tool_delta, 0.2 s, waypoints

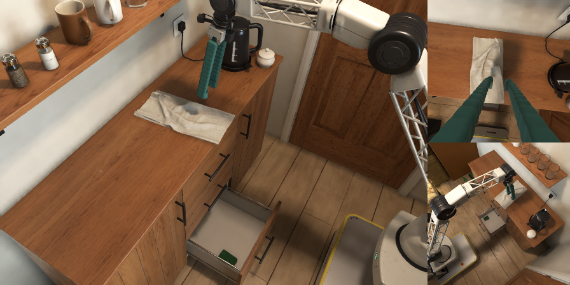R 1 935 1090, -14 99 9, 51 0 86, 50. Camera 1822, 2 76 65, 100 -3 0

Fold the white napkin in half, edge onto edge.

R487503508501497497470
